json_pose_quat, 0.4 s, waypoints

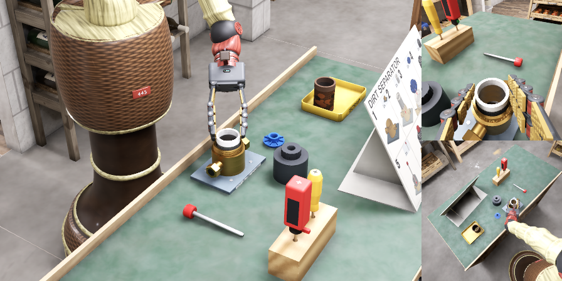R 685 10 118, 72 -45 -53, -53 -85 0, 57. Camera 1897 -740 1102, -71 41 -58, 52 85 -3
{"arm": {"position": [0.685, 0.010, 0.118], "rotation": [0.133, 0.840, -0.241, 0.467], "gripper": 0.057}}

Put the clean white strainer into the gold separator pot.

{"arm": {"position": [0.685, 0.010, 0.114], "rotation": [0.133, 0.841, -0.241, 0.466], "gripper": 0.043}}
